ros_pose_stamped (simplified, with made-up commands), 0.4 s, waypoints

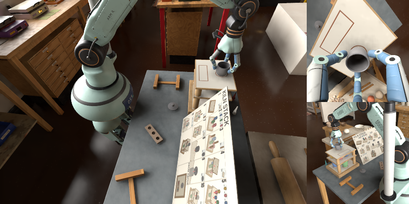R 559 88 235, -1 0 -100, 98 18 -1, 59, tips 0 -38 146, 32 18 147, -33 18 146. Base. Camera 387 -547 705, -18 62 -76, 98 18 -9
pose: {position: {x: 0.5588, y: 0.0877, z: 0.2347}, orientation: {x: -0.640, y: -0.769, z: 0.005, w: 0.003}}
gripper: {position: 0.0591}
thumb: {thumb_x: 0.0000, thumb_y: -0.0375, thumb_z: 0.1464}
index: {index_x: 0.0325, index_y: 0.0182, index_z: 0.1467}
middle: {middle_x: -0.0332, middle_y: 0.0182, middle_z: 0.1465}
base: {forward: 0.0000, left: 0.0000, turn_left: 0.000}

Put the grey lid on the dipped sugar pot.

pose: {position: {x: 0.5583, y: 0.0878, z: 0.2485}, orientation: {x: -0.640, y: -0.769, z: 0.005, w: 0.003}}
gripper: {position: 0.0642}
thumb: {thumb_x: 0.0000, thumb_y: -0.0380, thumb_z: 0.1464}
index: {index_x: 0.0328, index_y: 0.0190, index_z: 0.1467}
middle: {middle_x: -0.0334, middle_y: 0.0190, middle_z: 0.1464}
base: {forward: 0.0000, left: 0.0001, turn_left: 0.000}
